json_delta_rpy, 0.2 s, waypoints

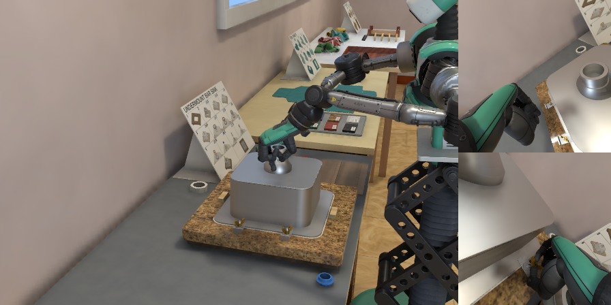R 512 100 843, 0 0 -100, 88 48 0, 2, tips 18 34 106, 18 59 108, 6 44 68, -10 41 61, -22 40 55. L 421 415 1003, 1 0 -100, -100 -9 -1, 0, tips 22 -44 81, 17 -48 125, 6 -43 75, -10 -40 66, -22 -38 60. Base. Camera 144 1618 1513, 29 -89 -36, -95 -31 0

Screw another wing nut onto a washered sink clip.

{"right": {"position": {"x": 0.3, "y": 1.5, "z": -3.4}, "grip": 0.00, "thumb": {"thumb_x": 0.3, "thumb_y": 1.6, "thumb_z": -0.5}, "index": {"index_x": -0.1, "index_y": -1.0, "index_z": -1.0}, "middle": {"middle_x": -0.1, "middle_y": -0.4, "middle_z": 0.4}, "ring": {"ring_x": -0.3, "ring_y": -0.3, "ring_z": 0.8}, "little": {"little_x": 0.3, "little_y": 0.0, "little_z": -0.1}}, "left": {"position": {"x": -0.1, "y": -0.3, "z": 0.2}, "thumb": {"thumb_x": 0.0, "thumb_y": -0.1, "thumb_z": 0.1}, "index": {"index_x": 0.0, "index_y": -0.2, "index_z": 0.1}, "middle": {"middle_x": 0.0, "middle_y": 0.0, "middle_z": -0.1}, "ring": {"ring_x": -0.5, "ring_y": 0.3, "ring_z": 0.0}, "little": {"little_x": -0.5, "little_y": 0.0, "little_z": 0.8}}}
